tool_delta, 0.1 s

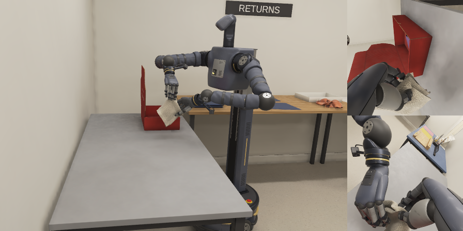R 11 346 1732, 0 100 0, 24 0 -97, 3, tips 12 33 125, 21 51 126, 2 51 127, -13 47 122, -28 49 109. L 29 443 1734, -80 59 -13, 17 0 -99, 12, tips 19 -43 122, 20 -85 128, 5 -56 128, -13 -69 122, -28 -72 110. Base. Camera 586, 1 25 97, 100 -3 0

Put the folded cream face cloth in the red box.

R500500500500500500497t507532487i498482492m503489494r500501500l500500500 L501500496500503500488t500480490i500499500m501515493r500499500l500500500 B500500500
